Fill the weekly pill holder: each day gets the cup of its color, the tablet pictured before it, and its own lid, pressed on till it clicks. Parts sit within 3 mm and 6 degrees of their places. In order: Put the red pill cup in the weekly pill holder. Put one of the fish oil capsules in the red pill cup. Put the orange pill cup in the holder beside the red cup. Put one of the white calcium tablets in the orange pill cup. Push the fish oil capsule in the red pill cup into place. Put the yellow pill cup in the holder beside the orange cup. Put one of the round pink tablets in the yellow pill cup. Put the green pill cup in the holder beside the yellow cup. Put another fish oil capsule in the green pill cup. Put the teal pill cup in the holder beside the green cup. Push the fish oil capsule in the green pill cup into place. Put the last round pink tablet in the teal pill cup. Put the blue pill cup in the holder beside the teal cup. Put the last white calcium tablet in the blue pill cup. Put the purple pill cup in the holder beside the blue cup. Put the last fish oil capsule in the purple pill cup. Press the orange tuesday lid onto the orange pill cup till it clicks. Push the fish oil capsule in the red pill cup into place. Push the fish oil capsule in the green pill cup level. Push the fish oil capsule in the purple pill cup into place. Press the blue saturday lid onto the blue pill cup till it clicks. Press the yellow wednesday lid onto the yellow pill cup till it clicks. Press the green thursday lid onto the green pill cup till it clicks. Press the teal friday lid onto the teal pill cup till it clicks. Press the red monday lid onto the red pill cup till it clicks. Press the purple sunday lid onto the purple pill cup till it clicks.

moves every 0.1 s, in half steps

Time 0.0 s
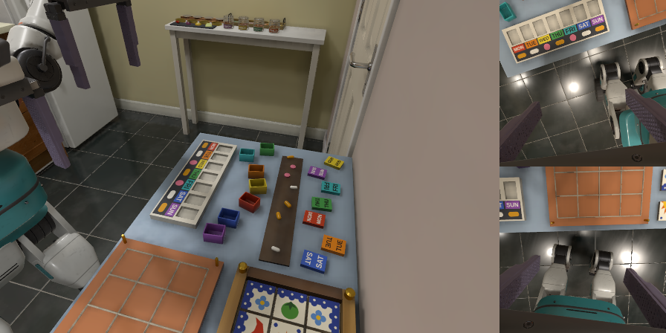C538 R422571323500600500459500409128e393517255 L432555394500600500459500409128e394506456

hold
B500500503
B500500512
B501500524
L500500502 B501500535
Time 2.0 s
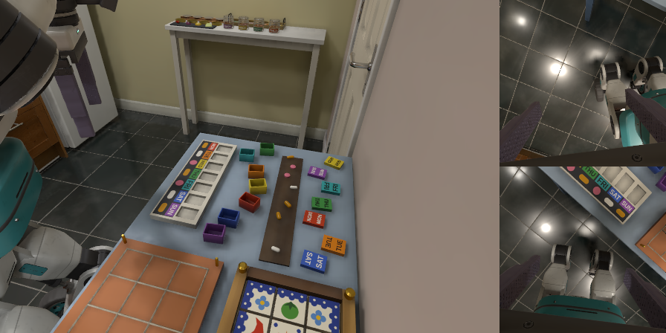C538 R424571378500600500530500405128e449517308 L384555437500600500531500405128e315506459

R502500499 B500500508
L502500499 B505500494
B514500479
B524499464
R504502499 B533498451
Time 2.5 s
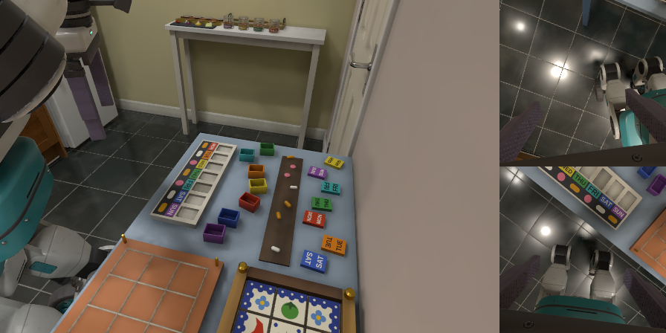C538 R433571375500600500524500403128e452517305 L398555437500600500524500403128e325506462

L504500499 B540498441
B545498434
B547497431
B546497432
B542497437
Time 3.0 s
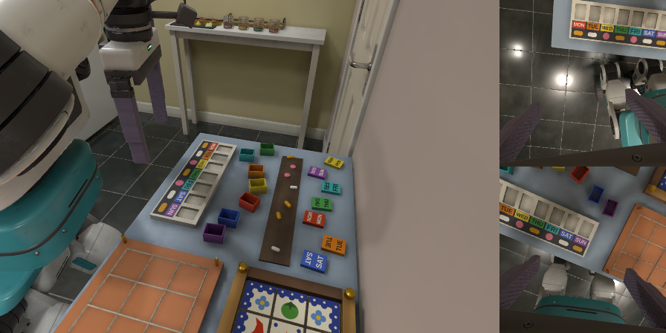C538 R462572358500600500498500400128e462517286 L444555427500600500498500400128e378505470

B537498445
B529499456
B520499469
L496500502 B510499484
R497498501 L495500502
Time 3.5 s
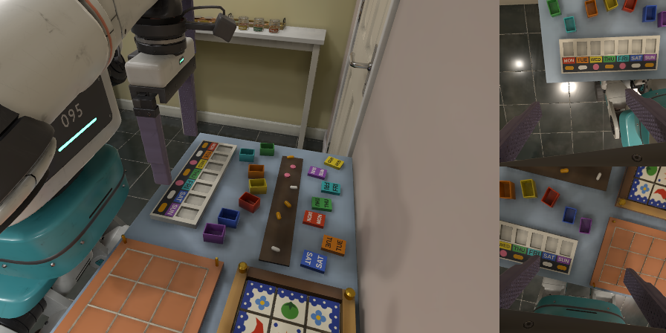C538 R474572347500600500485500401128e465517274 L464555418500600500486500401128e410505468

hold
hold
hold
hold
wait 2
E490506
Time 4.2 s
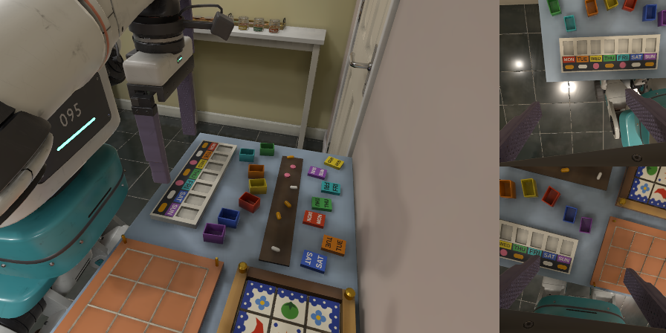C538 R473571348500600500486500401128e465517274 L463555419500600500486500401128e409506468

E467519
E441533
E428540
E438535
hold
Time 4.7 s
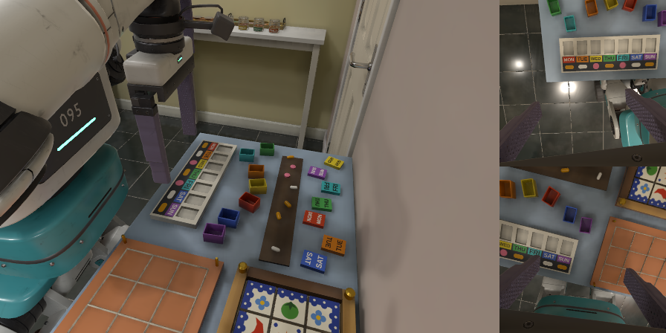C538 R473571348500600500486500401128e465517274 L463555419500600500486500401128e409506468

hold
hold
hold
hold
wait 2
R498500488
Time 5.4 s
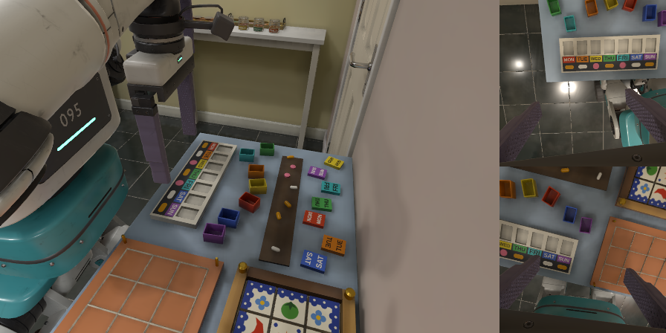C538 R473571348500600500486500401128e465517274 L463555419500600500486500401128e409506468

R497500469
R495500441
R495500418
R493500406
R491500403e461518415
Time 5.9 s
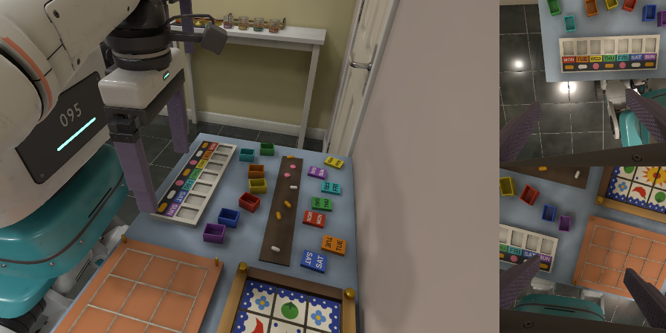C538 R472571330500600501486501401128e461521257 L463555419500600500486500401128e410506468

R491500401e454518418
R491500401e450522421
R491500401e435512425
R493500404e432512432
R493498414
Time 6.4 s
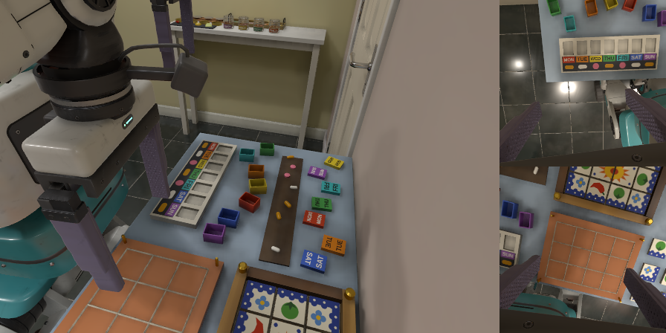C538 R470571303500600501486501401128e444526235 L463555419500600500486500401128e410506468

R494500426
R496500447e466516472
R497500469e474500486
R498500486
hold
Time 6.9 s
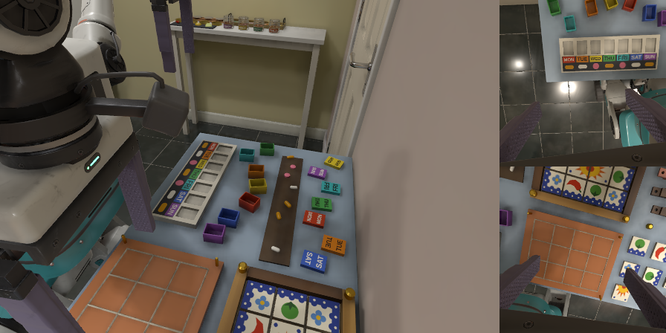C538 R469571290500600501486501401128e435530228 L463555419500600500486500401128e409506468

hold
hold
hold
L501502504498496500500
L505504509496490499500
L506506513492486499500
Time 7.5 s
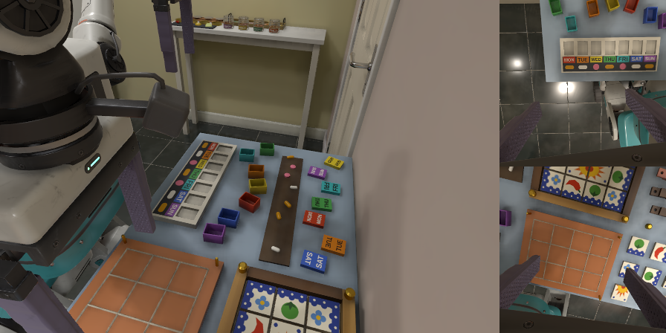C538 R469571290500600500486500401128e435530228 L464556420500600499489499401128e409507469

L509510518490480498500
L513516522486474498500e499542530
L515520523484470499500e502554539
L519526523482466501500e506562539
L521534520481464503500e510566538
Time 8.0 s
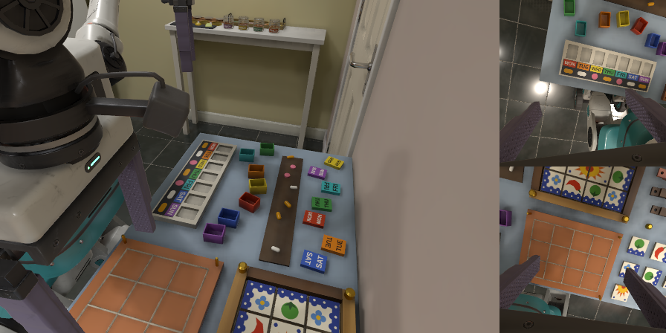C538 R469571290500600500486500401128e435530228 L467561425503599484515484402128e409520478

L522540514481464507500e516572537
L525546506480464511500e527576533
L529550497480464513500e538580528
L531552485481468515500e547580524
L531556472485472516500e560580516
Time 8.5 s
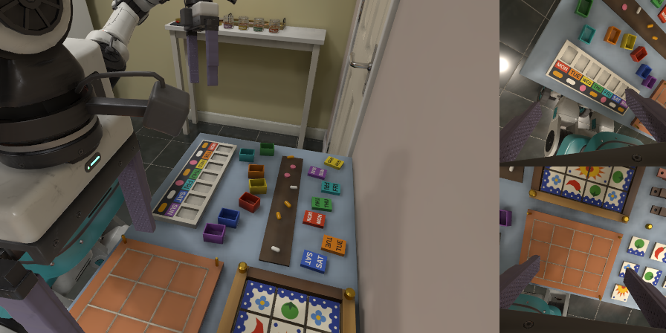C538 R469571290500600500486500401128e435530228 L475574426501594466549470418128e418541487

R500500500 L531556460491474519500e574574508
L531554448495478519500e582562497
L530550440499480518500e587554488
Re500496500 L527546435503482517500e590542480
L523542433508486515500e589526474
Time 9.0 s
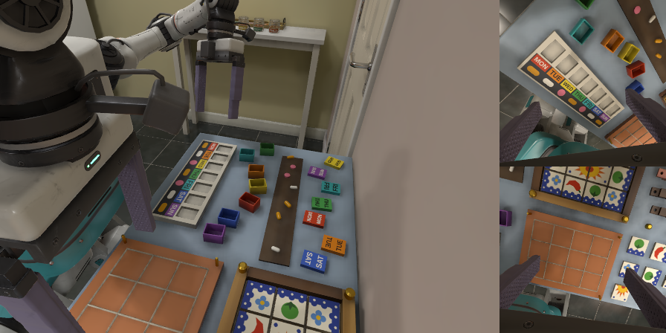C538 R469571290500600500486500401128e435529228 L483588411492592461570478432128e441558485

L519538432515488510500e593510464
L514534435519488507500e588498459
L513530443520488503500e578490458
L512528451520490501500e570484456
Re500502500 L511524459521490497500e560476455
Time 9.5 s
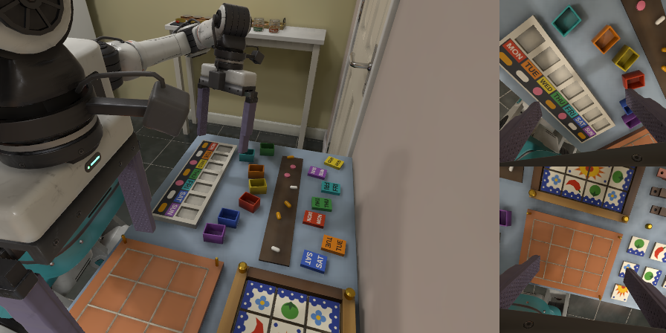C538 R469571290500600500486500401128e435529228 L487598394489597477578494438128e464558473

L510520465521490493500e552468456
L508516473520492491500e543470458
L509514481518492491500e535470461
L508512487515492492500e525472470
L506508491511494494500e518480477
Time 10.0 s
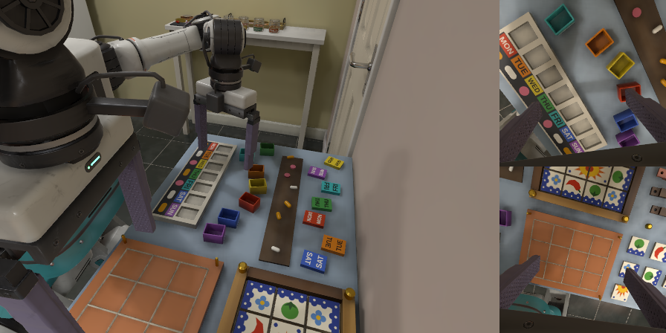C538 R469571290500600500486500401128e435530228 L490602387497600496583500444128e476549462

L505506493509496495500e515488482
L505504497505498497500e508490487
hold
hold
hold
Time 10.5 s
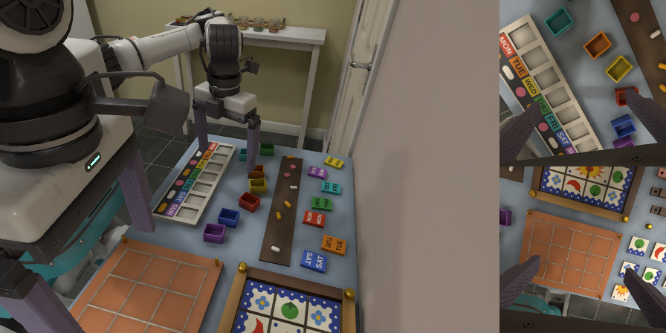C538 R469571290500600500486500401128e435530228 L491603387500600500584500446128e478547460

L508504491500500500460
L518512479500500500460
L533524459500500498460
L546536442
L550540441
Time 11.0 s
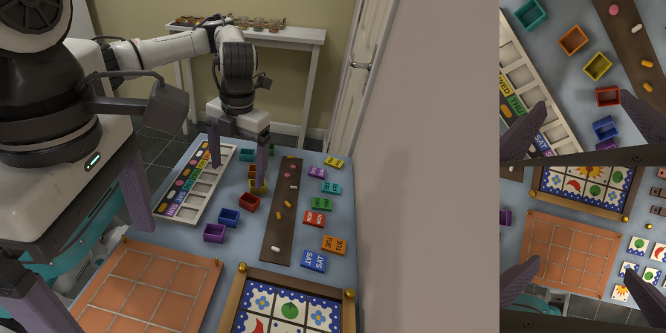C538 R469571290500600500486500401128e435529228 L499609376500600500584500446101e484549451

L545538448498500500460
L532530463498500498465
L520520477
L510510489
L502504498500500500500
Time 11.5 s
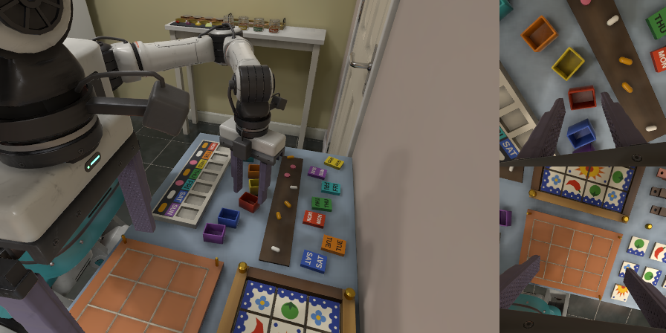C538 R469571290500600500486500401128e435529228 L505615369500600500584500446055e489552442

hold
hold
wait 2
L500512500
L500524500
L500524500
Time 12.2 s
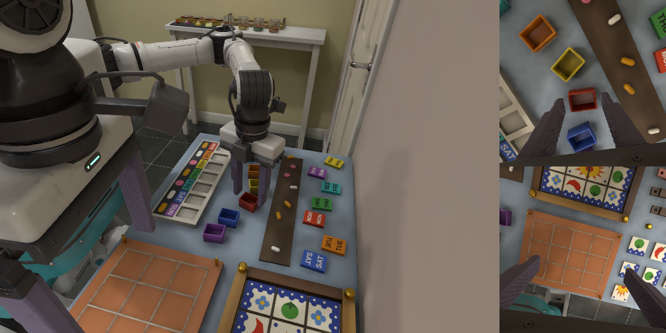C538 R469571290500600500486500401128e435529228 L505618369500600500584500446055e489554442

L500516500
hold
hold
L500500500500500500483
hold
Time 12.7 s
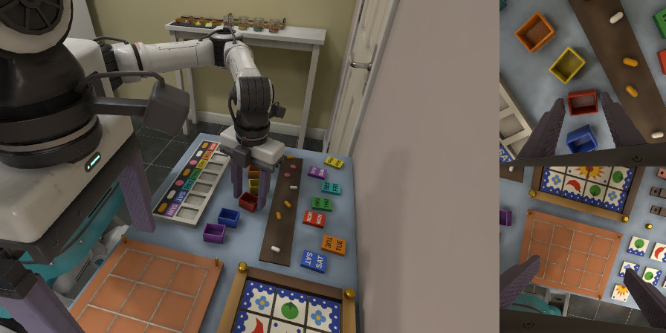C538 R469571290500600500486500401128e435529228 L505620369500600500584500446055e489555442

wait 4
L500500500500500500495
hold
hold
L500476500
L500454502
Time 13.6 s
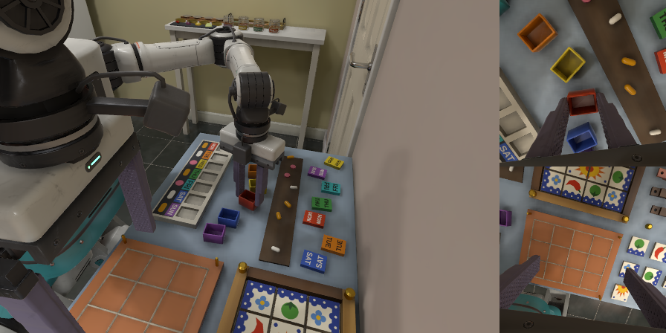C538 R469571290500600500486500401128e435529228 L505617369500600500584500446042e489554442

R500500500 L496450514498498500500
L491460529498496500500
L481474554498490500500
L474488577498486500500e453494578
L469496590496486499500
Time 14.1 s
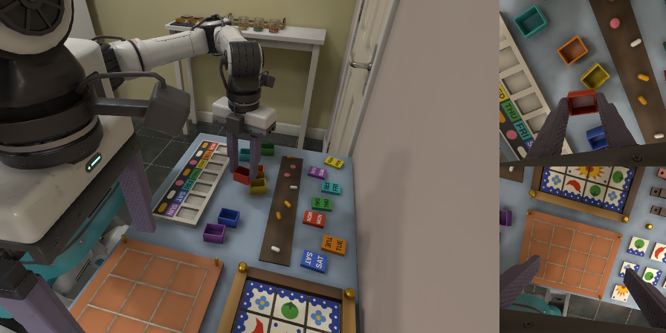C538 R469571290500600500486500401128e435530228 L501609383502600497588497453042e482550455

L467500592496484499500
L467500592496484499500
L469500594496484499500
L469500594496484499500
L469500592498486500500
